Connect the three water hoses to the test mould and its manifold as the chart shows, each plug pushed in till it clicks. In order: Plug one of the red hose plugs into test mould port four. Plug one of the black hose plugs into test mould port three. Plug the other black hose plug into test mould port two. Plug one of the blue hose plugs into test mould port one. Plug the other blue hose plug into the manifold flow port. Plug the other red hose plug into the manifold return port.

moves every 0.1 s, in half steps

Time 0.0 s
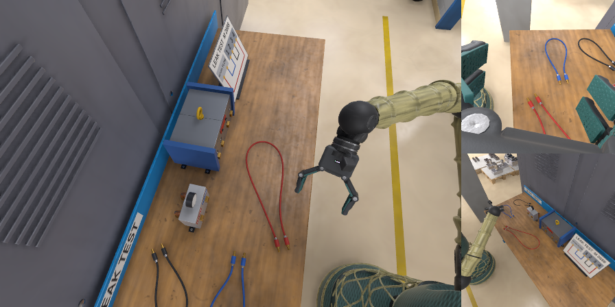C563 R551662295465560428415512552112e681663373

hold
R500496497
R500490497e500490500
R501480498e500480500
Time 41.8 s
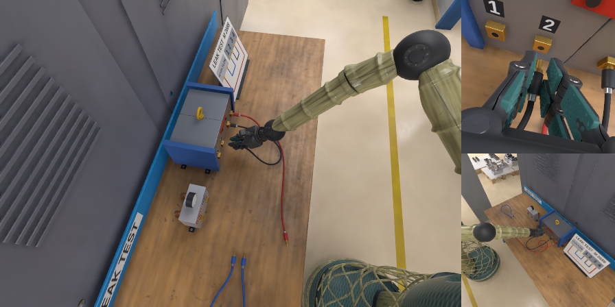C563 R492745387431570517524500597016e611614371

R488504498500500500500e490508500
hold
hold
R501498498
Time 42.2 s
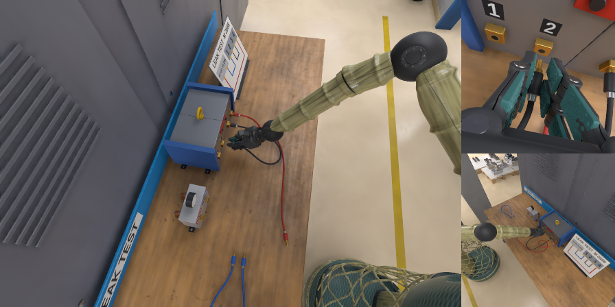C563 R490746387431570517524500597016e610615371

hold
R496498499
R492498501500502500500
R489498501
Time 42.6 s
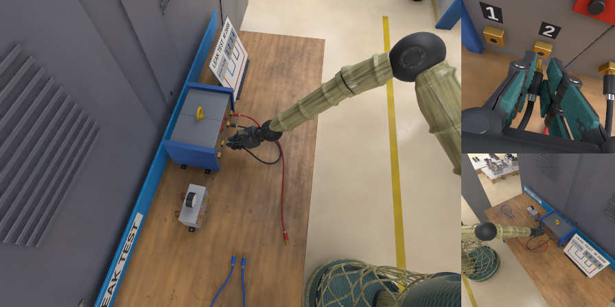C563 R489746387431570517525501597016e609615371

R489498501
R490498500
R490498500
R489496501
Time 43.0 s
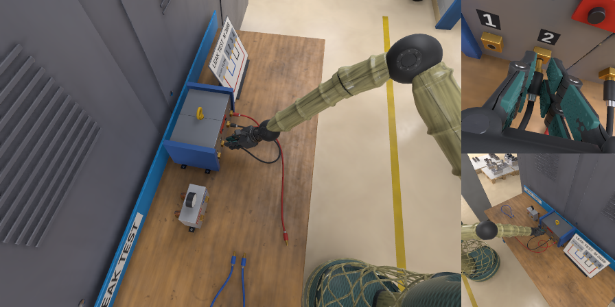C563 R487746388431570517525501597016e607616370

R489498501
R489498501
R489498501
R488498503
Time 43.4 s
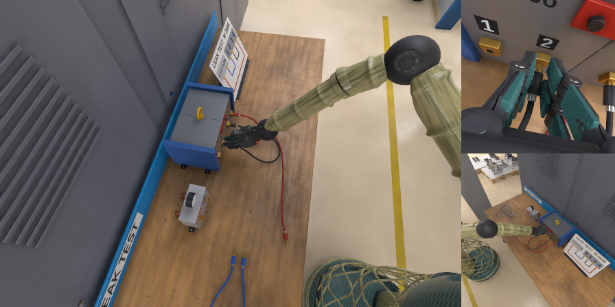C563 R485745388432571517525501597016e605615369

R485498503
R485498503
R482498503
R478500505
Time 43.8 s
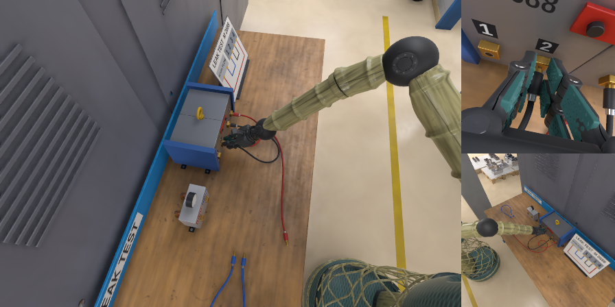C563 R484745388432572517525501597016e603615368

R475500506
R478500505
R499500502502500501500
hold
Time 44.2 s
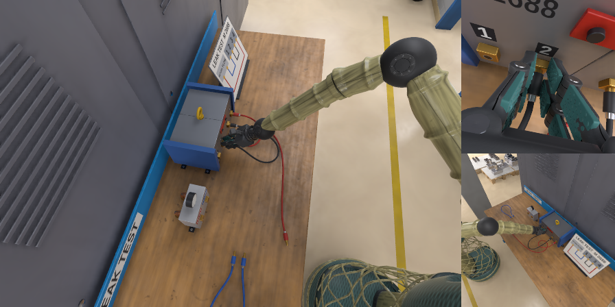C563 R483745388433572517525501597016e602615367

hold
R496500499500500503500
hold
R497500500
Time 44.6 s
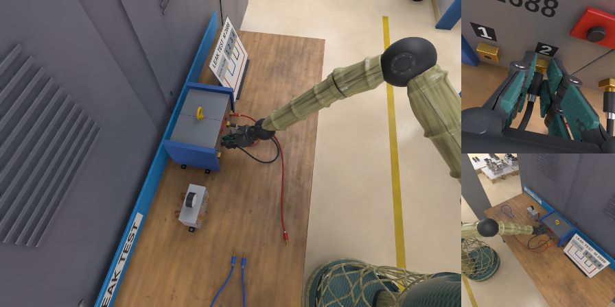C563 R483745388432571517525501597016e603616368

R494498501502502504500
R489498501
R485498503
hold
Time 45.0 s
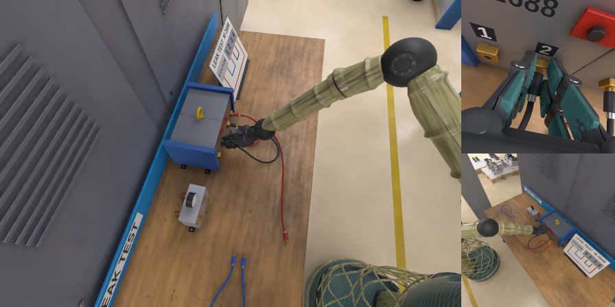C563 R483745388432571517525501597016e603616368

hold
R496498502
R503498500
hold
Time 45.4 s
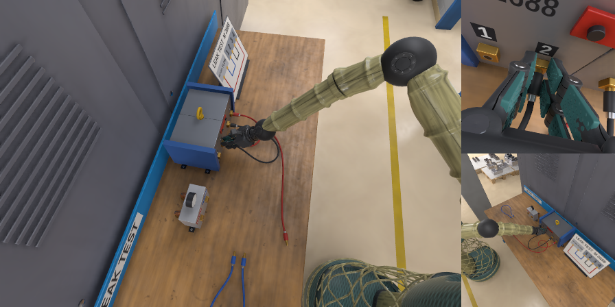C563 R483745388431570518525500597016e604616368

R501498498502500501510
R498498499500500500509
R499498502
hold
